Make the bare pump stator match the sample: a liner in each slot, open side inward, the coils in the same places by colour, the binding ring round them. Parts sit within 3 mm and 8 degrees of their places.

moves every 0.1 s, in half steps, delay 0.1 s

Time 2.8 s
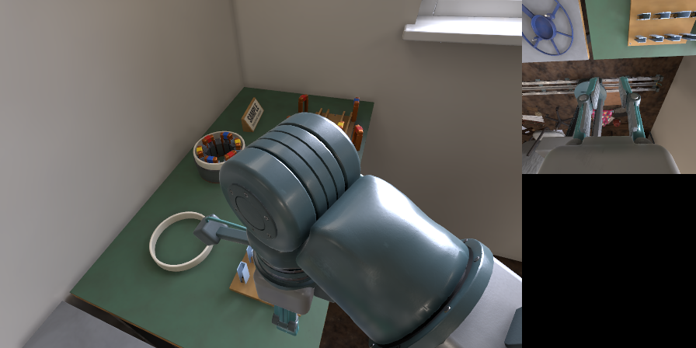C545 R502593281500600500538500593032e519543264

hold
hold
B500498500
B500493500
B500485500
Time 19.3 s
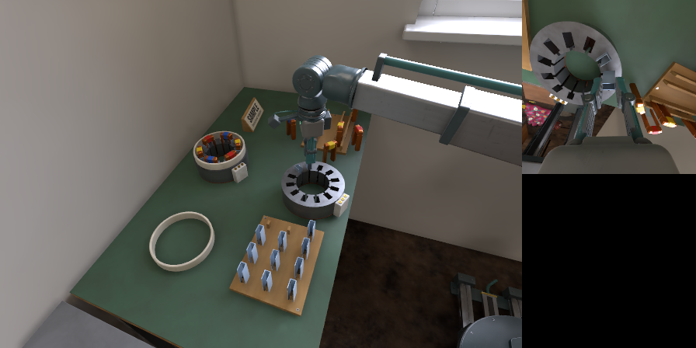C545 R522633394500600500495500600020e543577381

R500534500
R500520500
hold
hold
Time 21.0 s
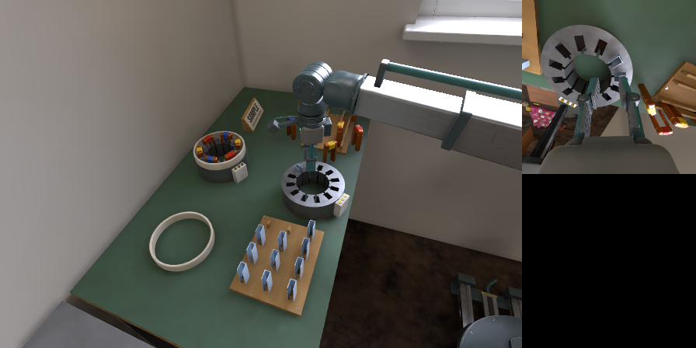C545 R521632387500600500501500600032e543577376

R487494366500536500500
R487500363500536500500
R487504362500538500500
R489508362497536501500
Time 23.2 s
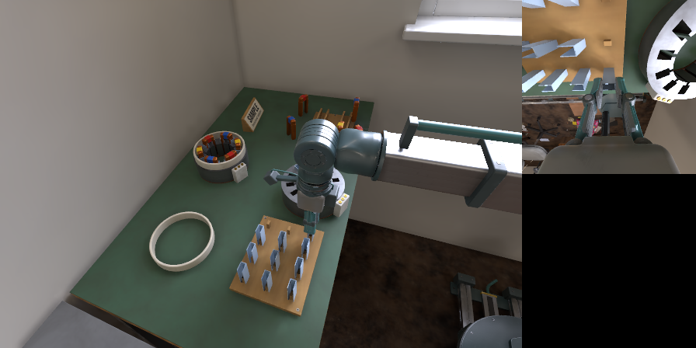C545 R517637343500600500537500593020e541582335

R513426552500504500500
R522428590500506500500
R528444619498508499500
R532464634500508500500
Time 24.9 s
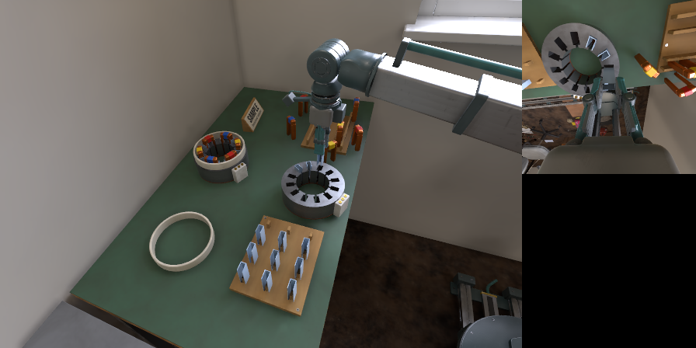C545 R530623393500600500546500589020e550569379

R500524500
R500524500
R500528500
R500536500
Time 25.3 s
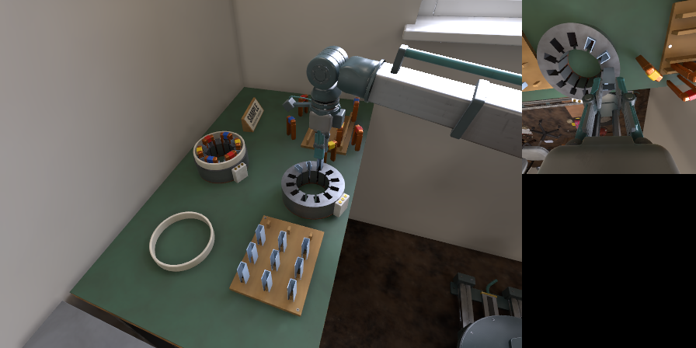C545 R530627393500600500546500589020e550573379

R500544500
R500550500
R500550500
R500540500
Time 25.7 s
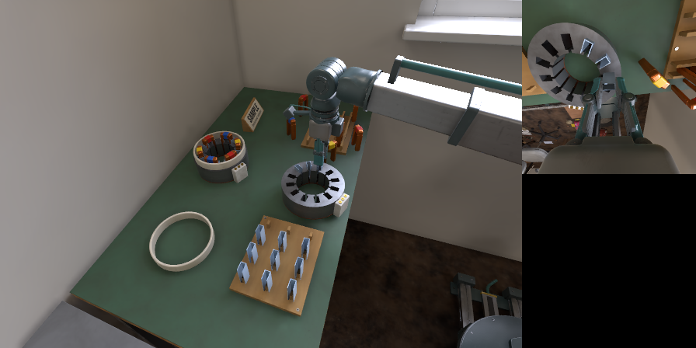C545 R530634393500600500546500589020e550578379

R500528500
hold
hold
hold
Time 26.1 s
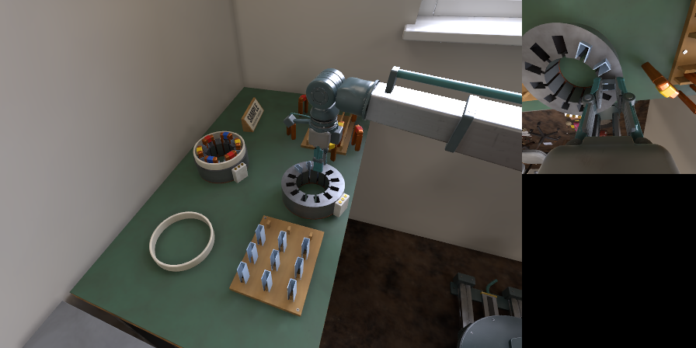C545 R530639393500600500546500589020e550583379

hold
hold
R500502500500500500511
hold
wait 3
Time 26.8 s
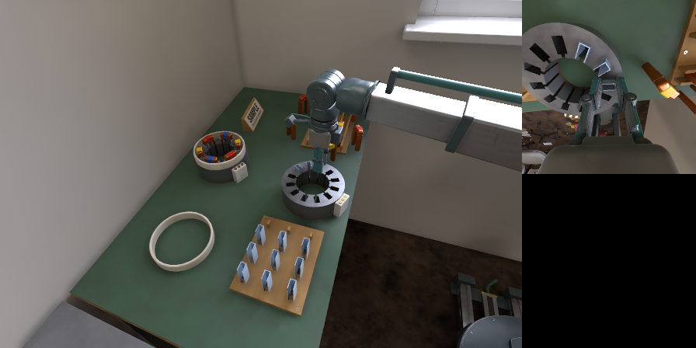C545 R530639393500600500546500589029e550583379

hold
R499490497
R495470496
R482454478500498500500
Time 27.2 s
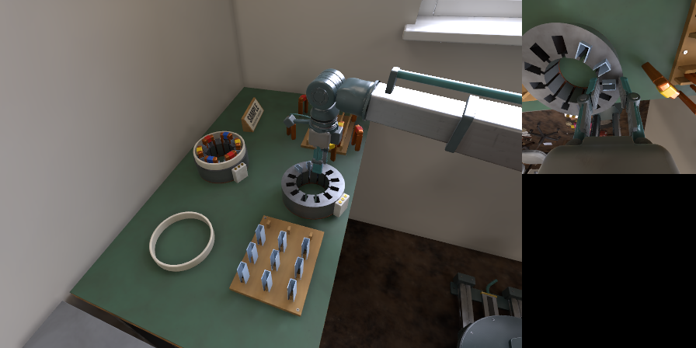C545 R530639393500600500546500589032e550583379

R457452449
R435462421500496500500
R420476401500496500500
R411486392500494500500
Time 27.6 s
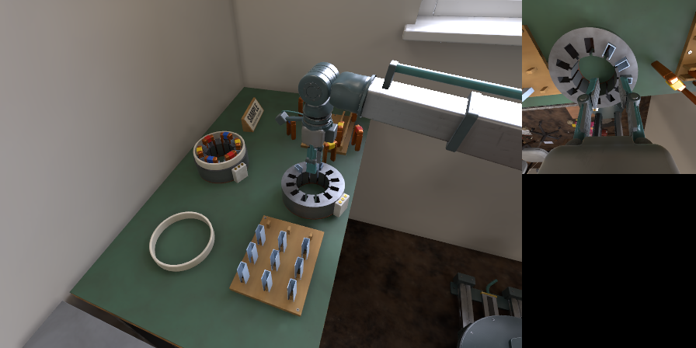C545 R523632385500600500545500589032e546577374

R410494390498494499500
R408498389498494499500
R409500387500494500500
R409502387499494502500
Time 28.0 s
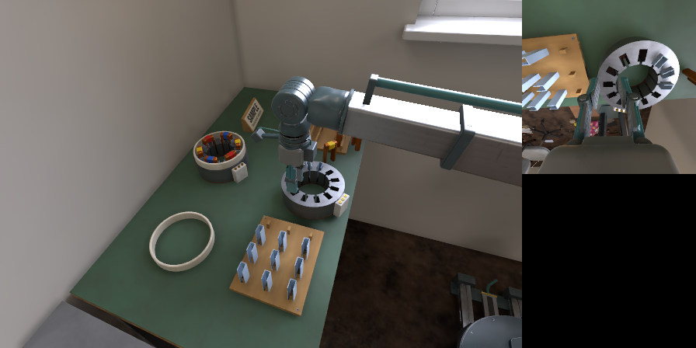C545 R508630367501600500542500591032e532576359

R409504387499494502500
R413510393499494502500
R418518402
R436528424
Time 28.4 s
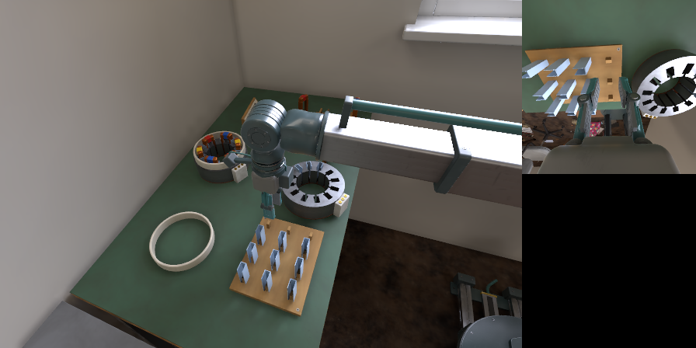C545 R494631349500600500539500592032e519576343

R460538453
R482536476
hold
R499510497
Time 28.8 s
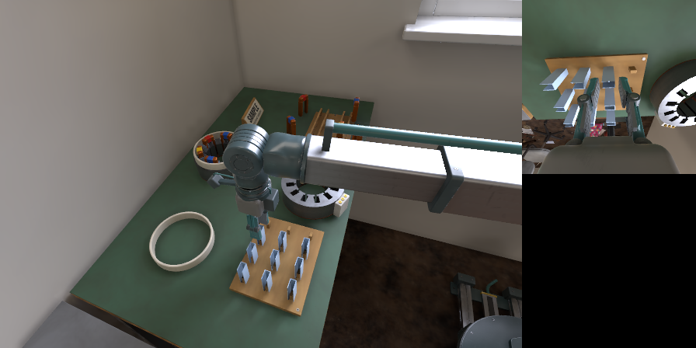C545 R487637341500600500538500592032e511580335

hold
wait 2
R500500500500498500483
hold
hold
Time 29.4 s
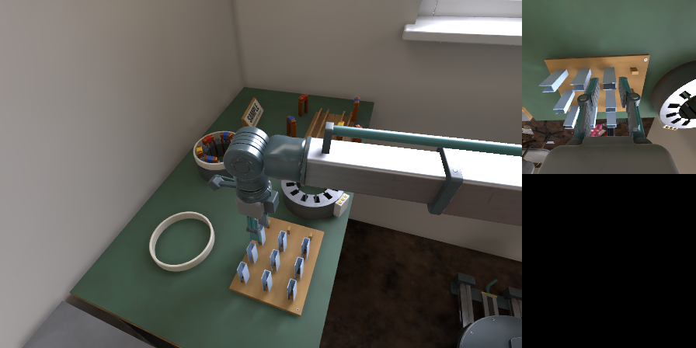C545 R487638341500600500538500593032e511582335

hold
hold
hold
R501490503
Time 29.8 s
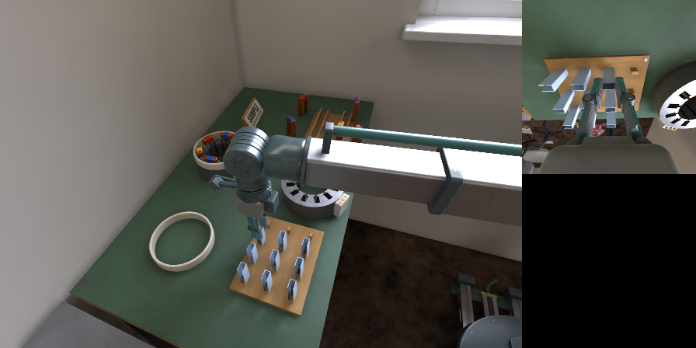C545 R487638341500600500537500593020e511582335

R501470503
R512448512500504500500
R529430527500510500500
R554430550498518499500
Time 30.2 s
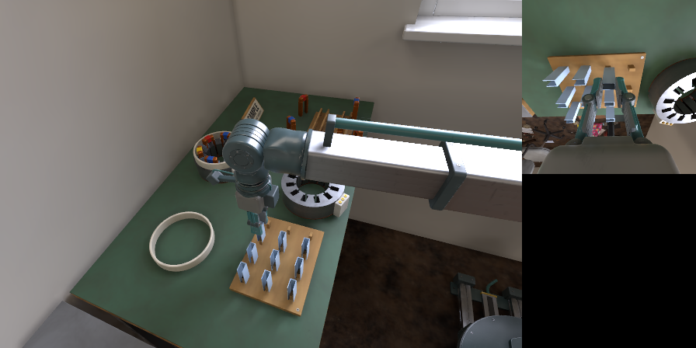C545 R488632342500600500538500592020e512578335

R573440570500528500500
R589458584500534500500
R595474591501538498500
R597486594501540498500
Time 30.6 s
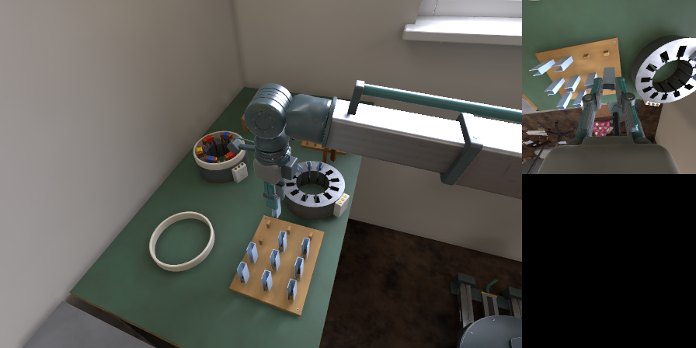C545 R499623353499600500552500586020e521570343

R597494594501540498500
R599498595500542500500
R599500595500540500500
R599500595500540500500
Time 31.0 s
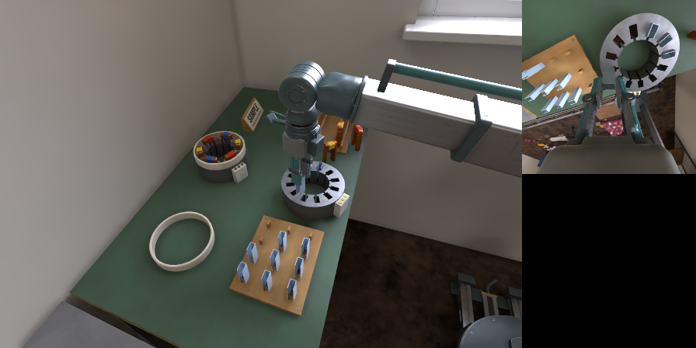C545 R515622368500600500570500572020e536568356

R597500594501536498500
R588502585501530498500
R573506570501520498500
R552508549
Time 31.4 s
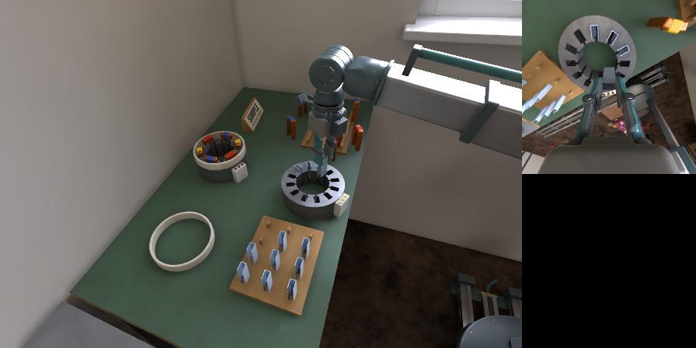C545 R530622383500600500582500557020e550568369

hold
R512502512
hold
hold
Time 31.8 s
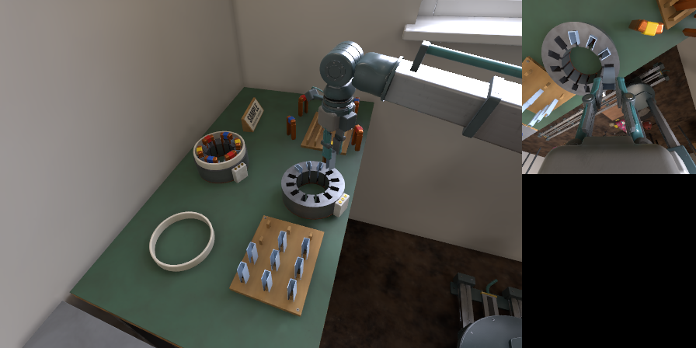C545 R536623388500600500584500554020e556569374

hold
R498510499
R498520499
R498524499
R498524499
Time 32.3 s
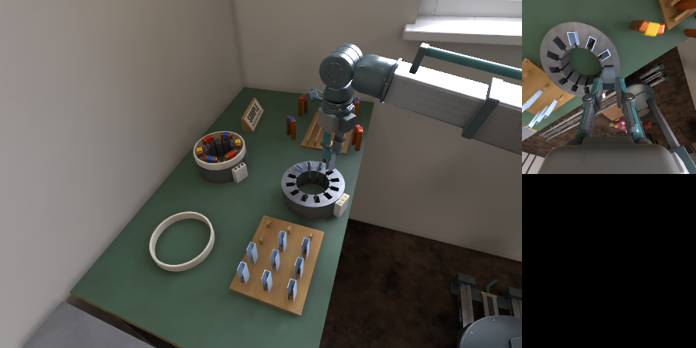C545 R535625388501600500584500554020e556570374

R498524499
R500528500
R500536500
R500544500
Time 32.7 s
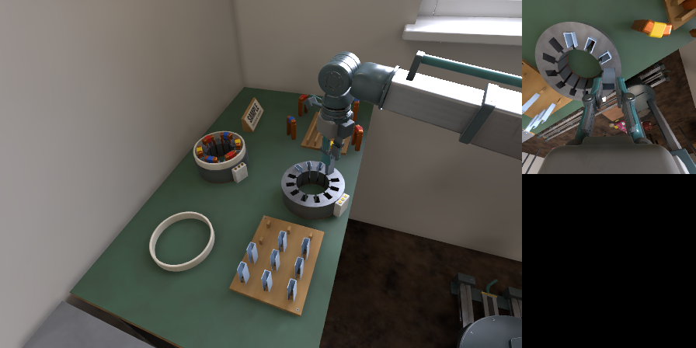C545 R535629387501600500584500554020e556574374

R500550500
R500550500
R500540500
R500528500
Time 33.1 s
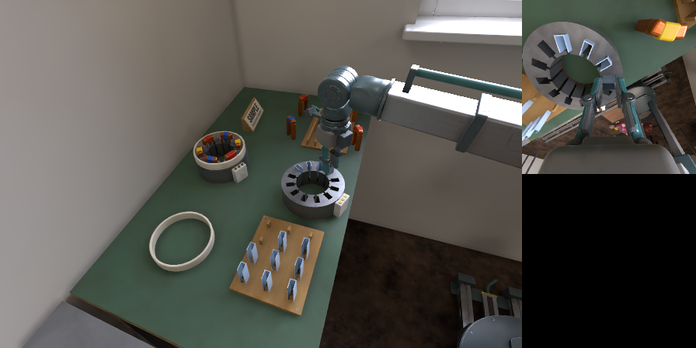C545 R535637387501600500584500554020e556580374

R500516500
hold
hold
R500502500500500500511
hold
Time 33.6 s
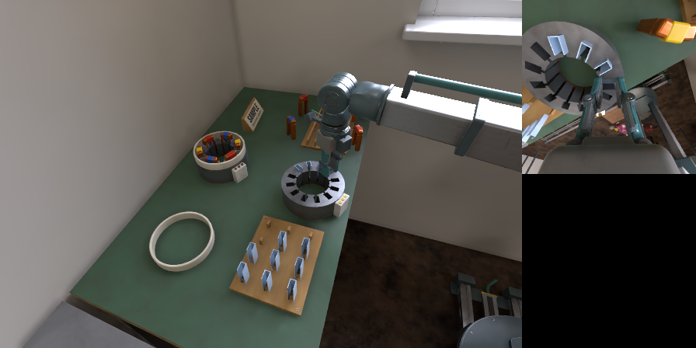C545 R535639387500600500584500554020e556583374

hold
hold
hold
hold
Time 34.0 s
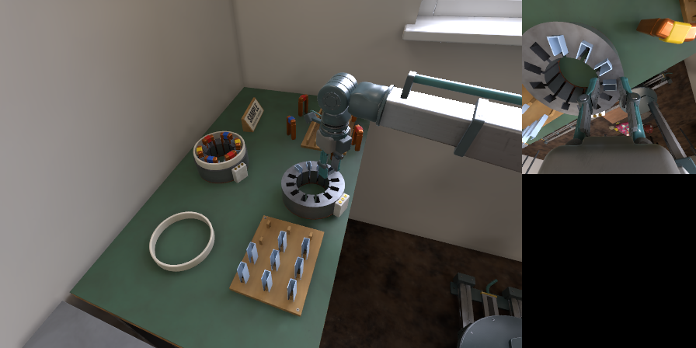C545 R535639387500600500584500554032e556583374

R500496500
R499478497
R493460490500498500500
R476450467500492500500
R456454438500484500500
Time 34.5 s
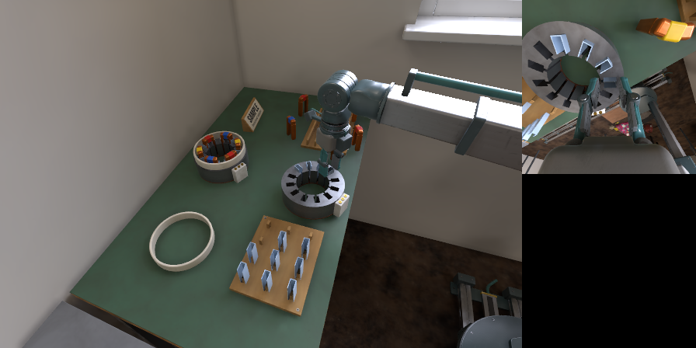C545 R535637387500600500584500555032e556581373

R438470411500472500500
R429484396500464500500
R426494390500458500500
R423500387499456502500
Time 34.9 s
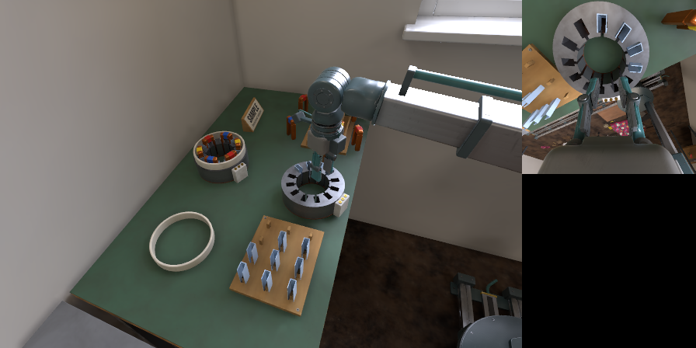C545 R527631375500600500576499565032e548576363

R423502387499454502500
R421502386499454502500
R423502387500456500500
R424506389498458499500
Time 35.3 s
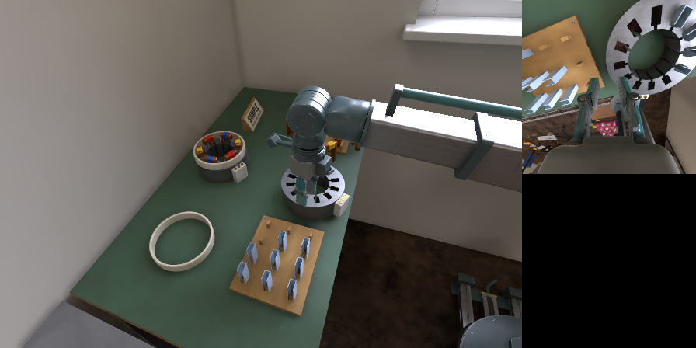C545 R514631357500600500558500582032e537576348

R430514399498466499500
R439524412498476499500
R459534441499486502500
R478538467
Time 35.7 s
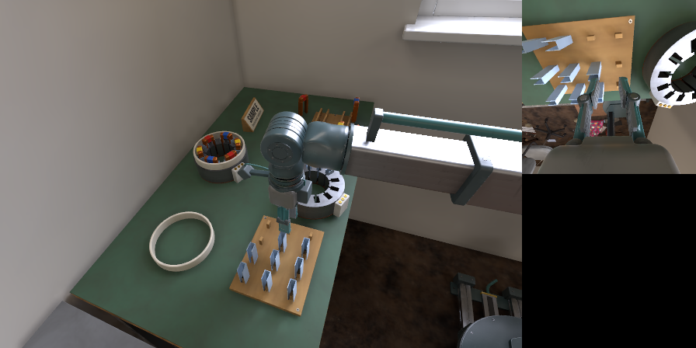C545 R503633340501600500540500592032e526577334

R493530488
hold
hold
R500500500
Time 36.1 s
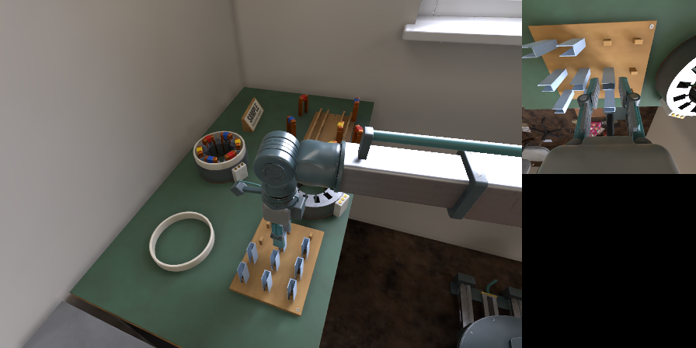C545 R500638336500600500537500593032e524582330

hold
hold
hold
R500500500500500500483
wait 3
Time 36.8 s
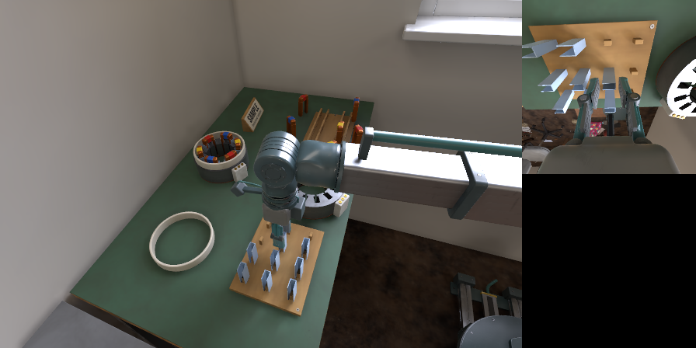C545 R500638336500600500537500593030e524582330

hold
hold
R500496500
R500478500
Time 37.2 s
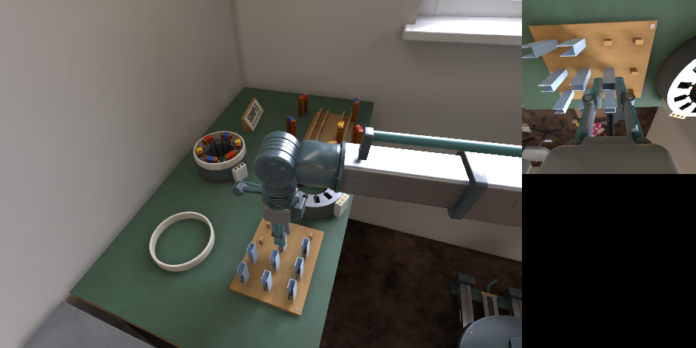C545 R500638336500600500537500593020e524582330

R505458504500504500500
R520436523500516500500
R540428547500534500500
R561436573500554500500
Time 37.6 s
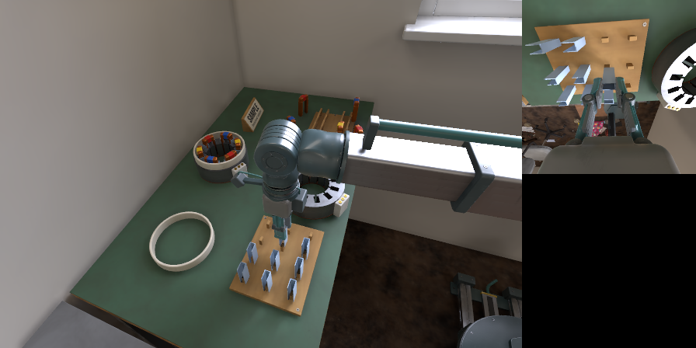C545 R501631338500600500541500591020e525577331

R578450589501572498500
R586470600501582498500
R590482604501588498500
R592492605500588500500
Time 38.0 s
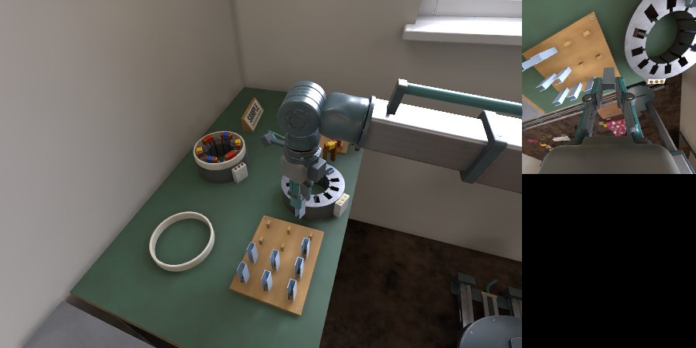C545 R513623352500600500573500568020e535569342

R592496605500588500500
R592498605500584500500
R589500603500578500500
R576504588501558498500
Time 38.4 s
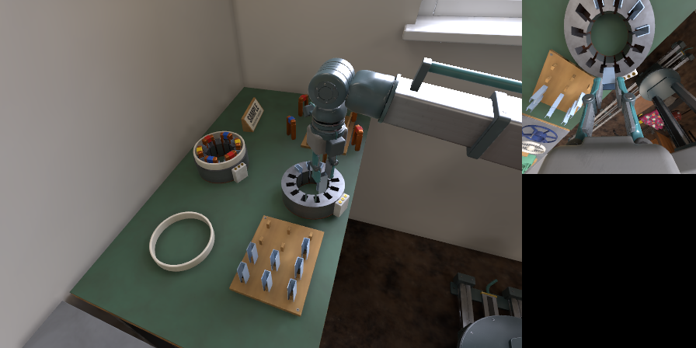C545 R528622369500600500596500526020e549569356

R560506570501536498500
R538506542501518498500
hold
hold
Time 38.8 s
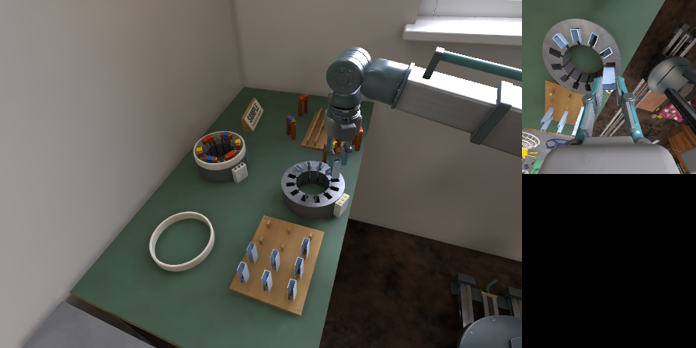C545 R538623380500600500600500505020e558569366

hold
hold
R499510502
R499520502
R499526502
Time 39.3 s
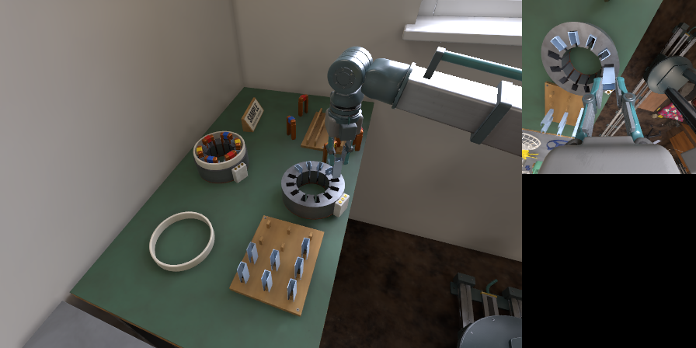C545 R538623380500600500600500505020e559570367

R499526502
R500526500
R500528500
R500536500
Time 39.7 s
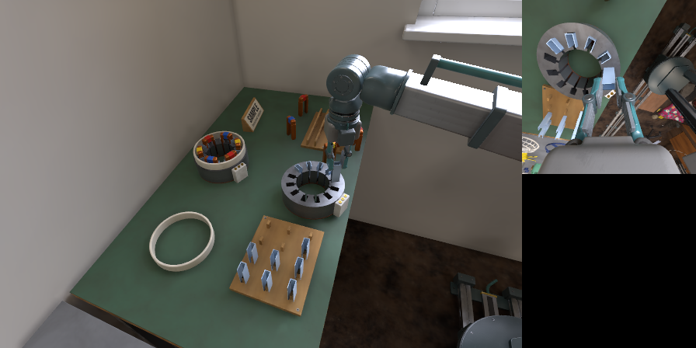C545 R538627380500600500600500505020e559573367

R500544500
R500550500
R500550500
R500540500
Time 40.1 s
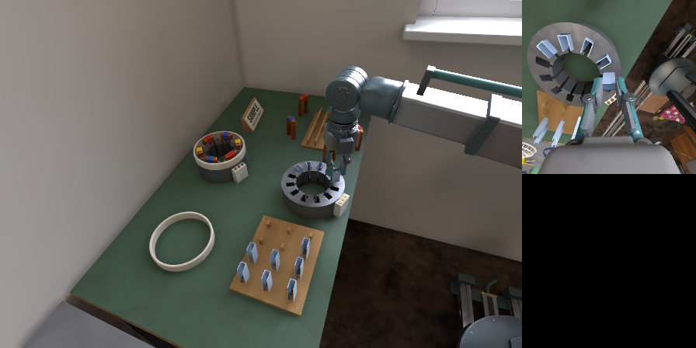C545 R538634380500600500600500505020e559579367

R500528500
hold
hold
hold
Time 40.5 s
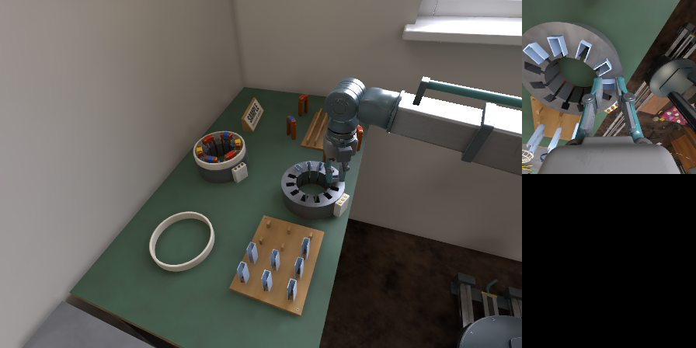C545 R538639380500600500600500505020e559583367

R499504502500500500511
hold
hold
hold
hold
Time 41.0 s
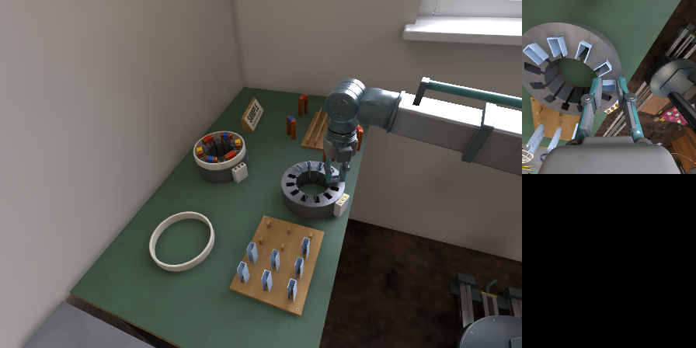C545 R538640380500600500600500505028e559584367

hold
R499486497
R498462495500498500500
R489442473500484500500
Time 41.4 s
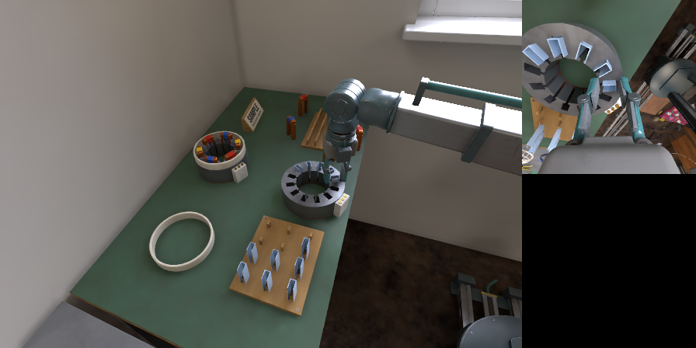C545 R538639380500600500600500505032e559583367

R471434440500464500500
R453446407500442500500
R442464387500424500500
R436482377500412500500
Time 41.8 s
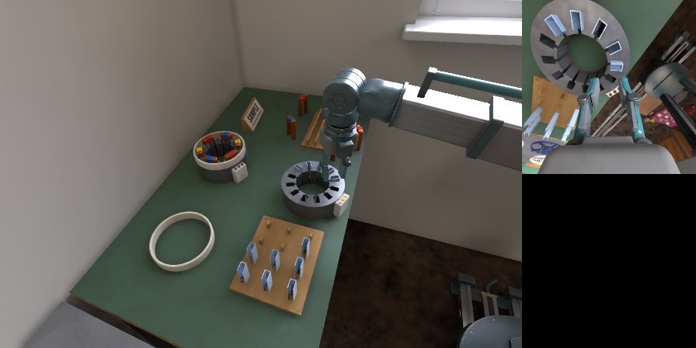C545 R534630373500600500598500520032e556575361

R434492372500408500500
R432500371500406500500
R435506370500406500500
R439518376499414502500
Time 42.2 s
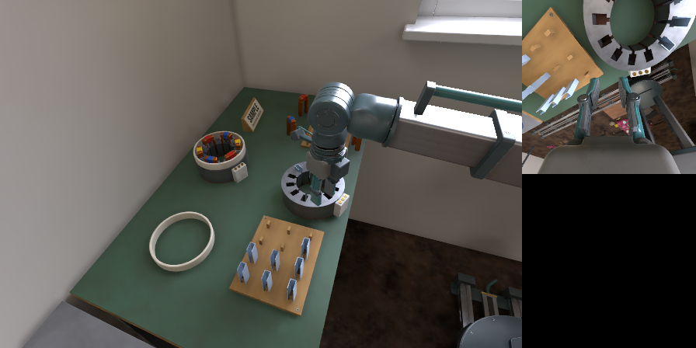C545 R524628353500600501576499565032e547573343

R442534387497428501500
R455546413497450501500
R473552445498472499500
R488542474
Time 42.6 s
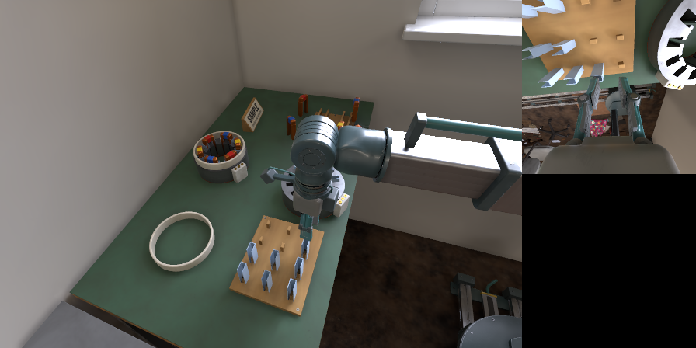C545 R514632334500600500542500591032e538577328

R497526492500496500500
hold
R500504500
hold
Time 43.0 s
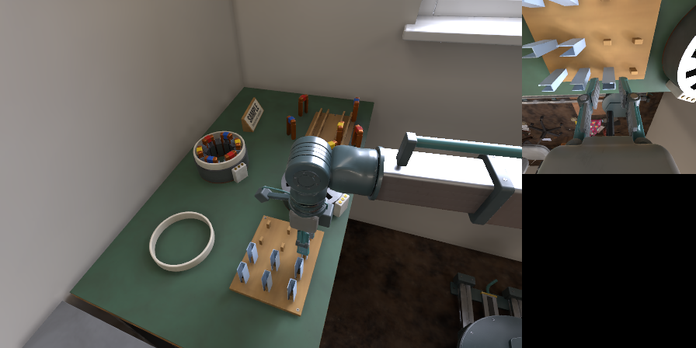C545 R513637331500600500537500593032e537582325

hold
R500500500500500500483
hold
hold
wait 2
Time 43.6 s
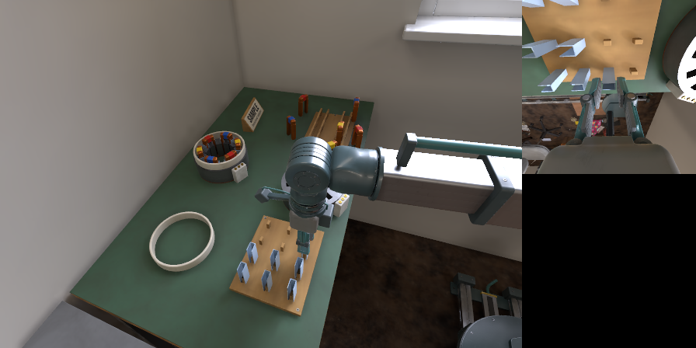C545 R513638331500600500537500593021e537582325

hold
R500486500
R499464502500498500500
R498444514500482500500
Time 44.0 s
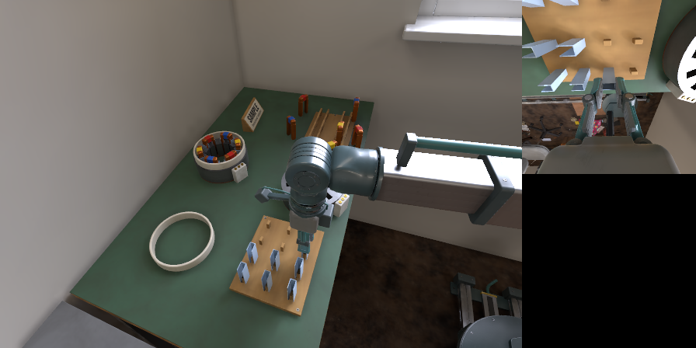C545 R513637331500600500537500593020e537581325

R496434536500456500500
R494440555500432500500
R494452565500414500500
R492468569500406500500
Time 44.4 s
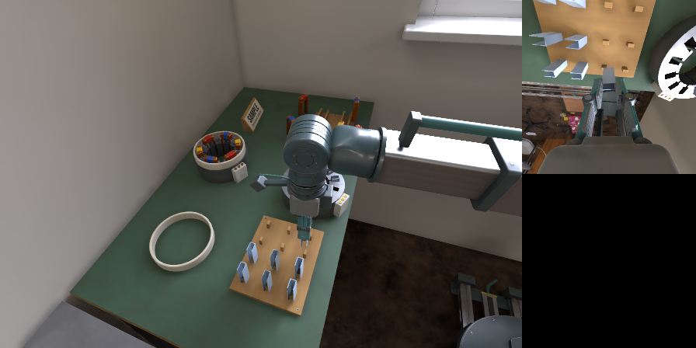C545 R512628335500600500519500598020e536573329

R491478571500404500500
R493484572500402500500
R493488572500402500500
R493492572500402500500
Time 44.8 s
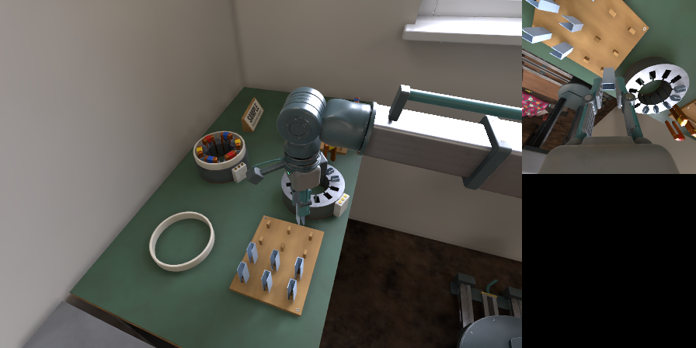C545 R511623347500600500467500595020e534569339

R492494574502402501500
R492496574502402501500
R492498574502402501500
R492498574500402500500
